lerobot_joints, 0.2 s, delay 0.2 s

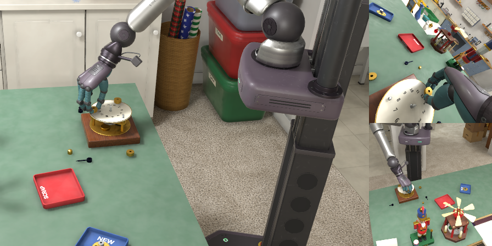R joints 46 74 49 94 138 -15 140, 574 13 97, 0 0 -100, 65 76 0, 17, tips 15 31 124, 24 62 125, 6 63 125, -10 40 66, -21 39 59. Torso joints 843. Base. Camera 260 1416 977, 2 -84 -54, -99 -9 11
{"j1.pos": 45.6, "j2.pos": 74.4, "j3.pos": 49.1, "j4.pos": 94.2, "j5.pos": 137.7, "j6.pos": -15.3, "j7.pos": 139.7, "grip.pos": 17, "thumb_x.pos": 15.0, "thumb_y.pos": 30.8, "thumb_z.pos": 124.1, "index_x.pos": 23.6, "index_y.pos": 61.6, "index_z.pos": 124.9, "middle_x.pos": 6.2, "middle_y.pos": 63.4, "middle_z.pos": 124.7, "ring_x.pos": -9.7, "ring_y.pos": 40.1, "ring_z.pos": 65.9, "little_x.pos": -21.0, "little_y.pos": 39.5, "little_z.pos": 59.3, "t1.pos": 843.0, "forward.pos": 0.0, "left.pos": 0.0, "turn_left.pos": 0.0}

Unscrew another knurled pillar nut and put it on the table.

{"j1.pos": 46.2, "j2.pos": 89.4, "j3.pos": 65.9, "j4.pos": 75.9, "j5.pos": 136.9, "j6.pos": -54.0, "j7.pos": 98.9, "grip.pos": 0, "thumb_x.pos": 17.3, "thumb_y.pos": 51.3, "thumb_z.pos": 116.9, "index_x.pos": 22.3, "index_y.pos": 53.1, "index_z.pos": 121.9, "middle_x.pos": 5.8, "middle_y.pos": 53.4, "middle_z.pos": 121.0, "ring_x.pos": -9.7, "ring_y.pos": 40.1, "ring_z.pos": 60.5, "little_x.pos": -20.0, "little_y.pos": 39.5, "little_z.pos": 56.0, "t1.pos": 844.1, "forward.pos": 0.0, "left.pos": 0.0, "turn_left.pos": 0.0}
